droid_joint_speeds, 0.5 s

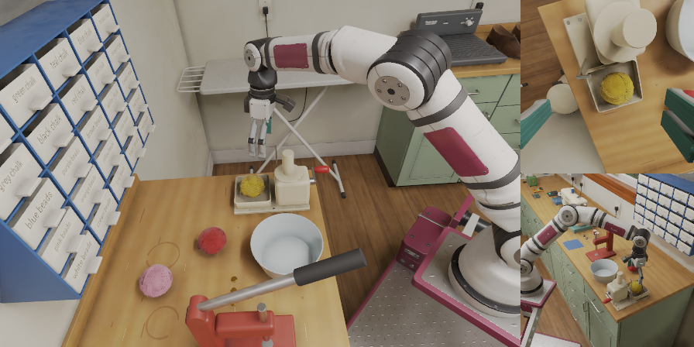R joints 69 41 -27 69 24 77 -36, 376 -605 189, 11 4 -99, 86 49 11, 120. Torso joints 399. Camera 856 -100 724, -49 -54 -68, -69 72 -7

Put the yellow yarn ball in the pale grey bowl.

[-0.15, 0.10, 0.02, -0.17, -0.20, -0.02, -0.19, 0.00, -0.001]
